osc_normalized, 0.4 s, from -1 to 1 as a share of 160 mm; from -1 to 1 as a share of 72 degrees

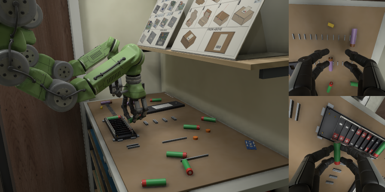R 454 -57 927, 0 10 -100, -44 90 8, 12, tips 18 -13 146, 18 15 146, -18 15 146, -18 -14 146. L 464 344 945, 0 0 -100, 0 100 0, 40, tips 18 28 147, 18 -27 147, -18 -27 147, -18 28 147. Base. Camera 183 -1042 1279, 29 92 -25, 95 -32 -5

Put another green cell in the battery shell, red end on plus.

[-0.218, 0.553, -0.016, 0.071, 0.034, -0.228, 1.00, 0.000, 0.000, 0.000, 0.000, 0.000, 0.000, 0.000, 0.000, 0.000, 0.000, 0.000, 0.000, 0.000, 0.000, 0.000, 0.000, 0.000, 0.000, 0.36, 0.000, 0.000, 0.000, 0.000, 0.000, 0.000, 0.000, 0.000, 0.000, 0.000, 0.000, 0.000, 0.000, 0.000, 0.000]
